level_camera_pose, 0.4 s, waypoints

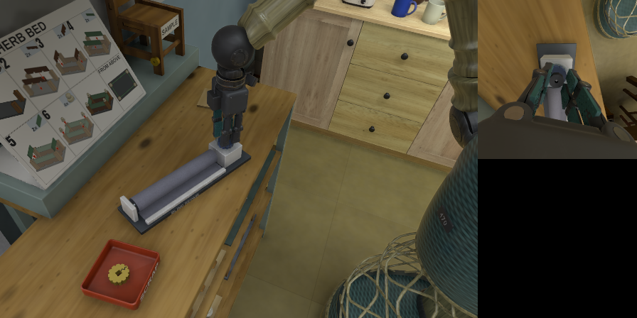R 14 590 671, 0 100 0, 48 0 -88, 27. Camera 686, 5 71 70, 100 -8 0
R504647418500600500548500412027

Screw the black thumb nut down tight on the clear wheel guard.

R504648417500600500560500420037
